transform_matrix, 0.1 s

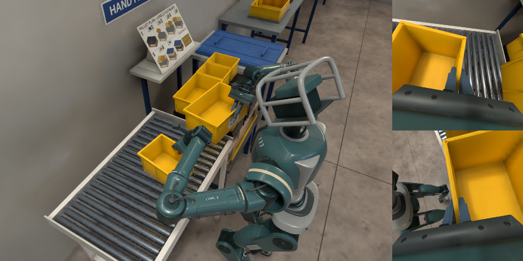R 309 -154 1070, 10 57 -82, 98 -17 0, 9. L 462 116 1041, 66 -12 -74, -17 -98 0, 9. Base. Camera 19 767 1923, 33 -62 -71, -88 -47 1
right matrix: 0.143 0.985 0.098 0.309 0.805 -0.173 0.567 -0.154 0.576 -0.002 -0.818 1.070; gripper: 0.009
left matrix: 0.733 -0.174 0.657 0.462 -0.129 -0.985 -0.117 0.116 0.668 0.001 -0.744 1.041; gripper: 0.009
base: 0.000 0.000 0.000

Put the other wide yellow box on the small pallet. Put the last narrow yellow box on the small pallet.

right matrix: 0.134 0.985 0.111 0.309 0.807 -0.173 0.565 -0.154 0.575 0.014 -0.818 1.072; gripper: 0.001
left matrix: 0.732 -0.174 0.659 0.461 -0.133 -0.985 -0.113 0.116 0.668 -0.005 -0.744 1.042; gripper: 0.001
base: 0.000 -0.002 0.000
